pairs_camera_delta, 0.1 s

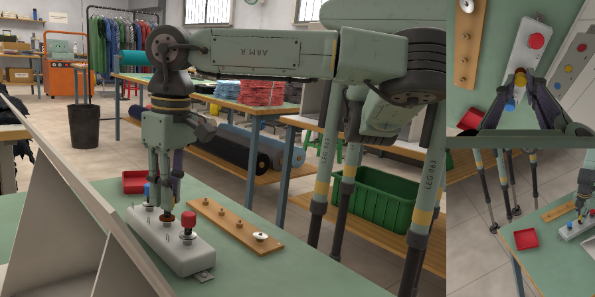R -96 81 624, -7 96 26, -55 18 -82, 21. Camera 1143, 7 -96 -27

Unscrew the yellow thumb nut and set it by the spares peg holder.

position x=+0 y=+0 z=+0 rotation rx=+0.2 ry=-3.4 rz=-0.9 grip=-6
